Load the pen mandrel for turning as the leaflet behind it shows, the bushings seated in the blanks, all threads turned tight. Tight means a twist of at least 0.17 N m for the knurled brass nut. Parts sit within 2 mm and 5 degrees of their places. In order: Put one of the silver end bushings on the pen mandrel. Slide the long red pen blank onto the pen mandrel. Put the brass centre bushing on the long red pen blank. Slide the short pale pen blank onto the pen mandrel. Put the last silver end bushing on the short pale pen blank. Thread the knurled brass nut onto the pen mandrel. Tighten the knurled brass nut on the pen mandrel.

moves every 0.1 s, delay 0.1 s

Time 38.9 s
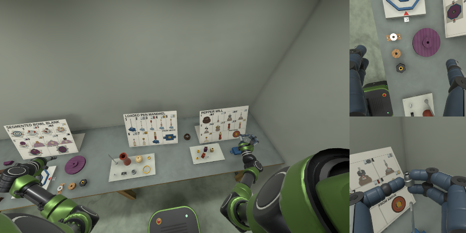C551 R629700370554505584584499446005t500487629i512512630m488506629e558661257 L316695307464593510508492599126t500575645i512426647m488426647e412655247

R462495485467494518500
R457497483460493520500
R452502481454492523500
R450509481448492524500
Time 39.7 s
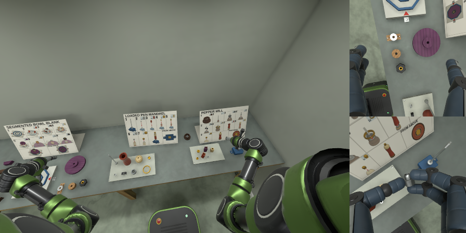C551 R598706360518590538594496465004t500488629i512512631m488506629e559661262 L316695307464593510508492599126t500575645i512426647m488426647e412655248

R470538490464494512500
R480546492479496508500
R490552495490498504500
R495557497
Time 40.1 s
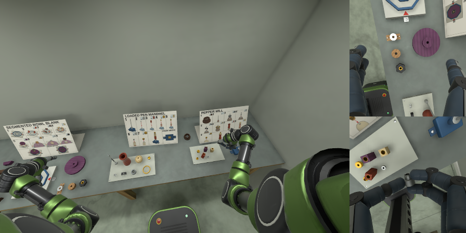C551 R588719355505600501596496473004t500488629i512512631m488506629e564658273 L316695307464593510508492599126t500575645i512426647m488426647e412655247

R499559498
R500559499
R501558500
R501554500
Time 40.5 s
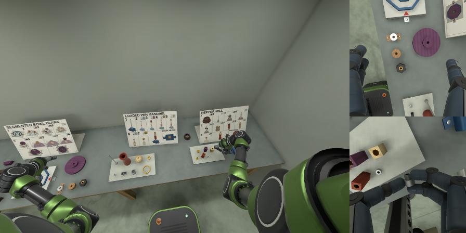C551 R588739355503600499596496473004t500488629i512512631m488506629e566656279 L316695307464593510508492599126t500575645i512426647m488426647e412655248

R501547499
R500536498
R500525498
R500517498
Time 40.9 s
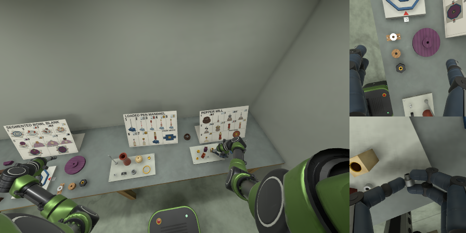C551 R588754355503600499596496473004t500488629i512512631m488506629e570653285 L316695307464593510508492599126t500575645i512426647m488426647e412655247

R500512499
R500510499t500501500i500498499
Rt500501500i500499500
Rt500498500i500502500m500502500
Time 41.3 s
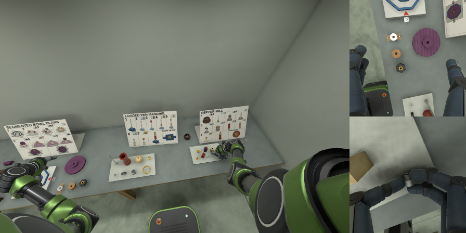C551 R588759355504600499596496473004t500488629i512512631m488506629e572651289 L316695307464593510508492599126t500575645i512426647m488426647e412655247

Rt500497500i500503500m500503500
Rt500495500i500504500m500505500
Rt500491501i500508500m500511501
Rt500489501i500508499m500514501
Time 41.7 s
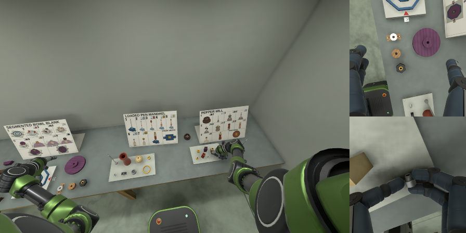C551 R588759355504600499596496473009t500485628i512515631m488509629e572651289 L316695307464593510508492599126t500575645i512426647m488426647e412655247

Rt500489502i500507499m500513501
Rt500490502i500502500m500506501
Ri500499500
Rt500494502m500499500
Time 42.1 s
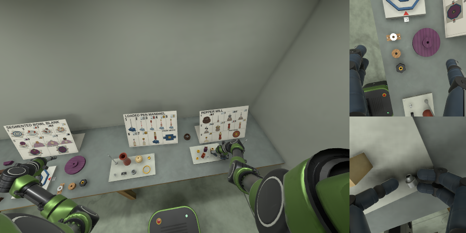C551 R588759355504600499596496473029t500476628i512522631m488521630e572651289 L316695307464593510508492599126t500575645i512426647m488426647e412655247

Rm500499500
hold
Rt500497503
hold
Rt500498503
R500501499500498500500
R501501498500492500500t500498502
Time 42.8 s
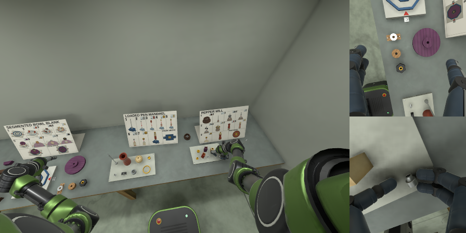C551 R588759356503600499596497473028t500475629i512521631m488521630e572651290 L316695307464593510508492599126t500575645i512426647m488426647e412655248

R502501498500485500500t500498502
R502502497500480500500t500499502
R502502497499479499500
R502503496499482499500t500500501
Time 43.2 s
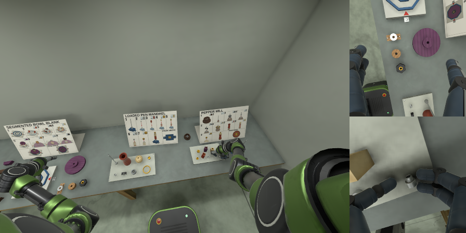C551 R589758356503600501599497489029t500475630i512521631m488521630e575648294 L316695307464593510508492599126t500575645i512426647m488426647e412655247

R502504496499488499500t500504500i500496500m500496500
Rt500506500i500495500m500495500
R501503496500497500500t500505500i500495500m500495500
Rt500505500i500495500m500495500
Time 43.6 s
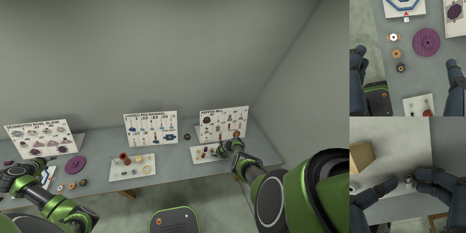C551 R589759356503600500600497502021t500479629i512517631m488517630e577645298 L316695307464593510508492599126t500575645i512426647m488426647e413655248

Rt500504500i500495500m500495500
Rt500504501i500495500m500495500
Rt500504501i500495500m500495500
Rt500499501i500495500m500499500
